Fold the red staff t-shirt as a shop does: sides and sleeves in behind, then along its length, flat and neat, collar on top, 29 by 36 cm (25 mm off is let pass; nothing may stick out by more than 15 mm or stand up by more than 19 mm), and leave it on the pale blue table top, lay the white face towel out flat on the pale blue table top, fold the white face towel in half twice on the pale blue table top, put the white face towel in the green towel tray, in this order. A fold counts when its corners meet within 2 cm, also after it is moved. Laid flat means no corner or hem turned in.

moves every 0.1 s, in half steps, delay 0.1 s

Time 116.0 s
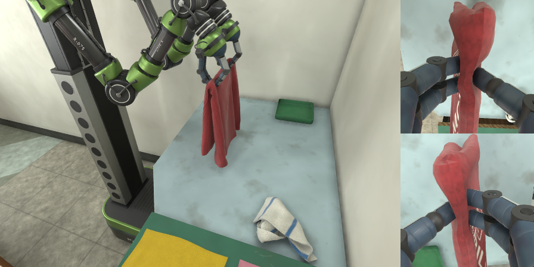C537 R506577421500600500408500539004t500484644i512504645m488505646e429582430 L522577458500600499592500461002t500511643i512492644m488492645e459582507

R457500517 L455500518
R455500518 L455500518
R455498518 L457498517
R455498518 L457498517
R457498517 L457498515
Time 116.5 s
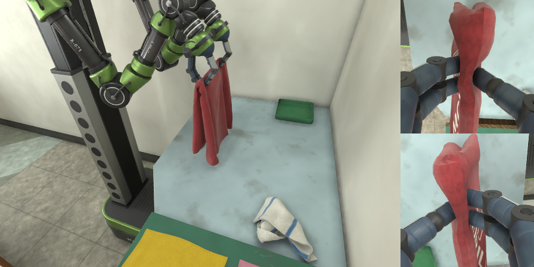C537 R497577424500600500408500539004t500484644i512504645m488505646e423585432 L513577462500600499592500461002t500511643i512492644m488492645e454585510

R457500515 L457500515
R458500515 L457500517
R459500517 L461498516
R465498515 L463498515
R468498512 L468498512
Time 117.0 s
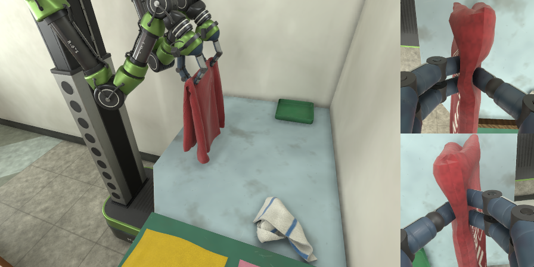C537 R489577428500600500408500539004t500484644i512504645m488505646e416587433 L504577465500600499592500461002t500511643i512492644m488492645e449587513

R474498510 L474500510
R480500508 L480500508
R485500507 L485498507
R489500503 L489498503
hold
